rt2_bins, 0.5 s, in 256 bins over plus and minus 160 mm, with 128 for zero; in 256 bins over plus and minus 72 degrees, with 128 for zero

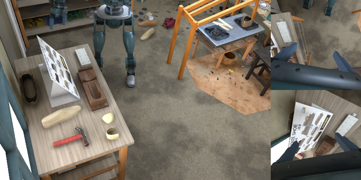R 545 -369 348, 27 -18 -95, -80 50 -32, 110. L 415 36 367, 0 0 -100, 0 100 0, 110. Base. Camera 2023 -20 1476, -64 8 -77, 5 100 7

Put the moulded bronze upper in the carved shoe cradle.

0 128 128 128 128 128 128 0 128 128 128 128 128 128 0 114 63 139
